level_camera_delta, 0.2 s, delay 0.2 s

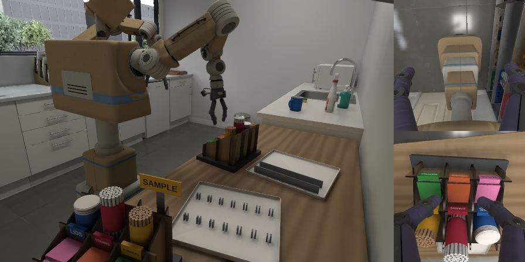R 111 303 1060, 12 99 -8, 62 -1 79, 53, tips 0 -36 147, 0 34 147. L -223 198 1350, 0 100 0, 85 0 -52, 126, tips 0 75 146, 0 -74 147. Base. Camera 1309, 1 32 95, 100 -3 0

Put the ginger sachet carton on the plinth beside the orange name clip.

R496420504509501512517t500492500i500510500 L500500500500500500500 B500500500
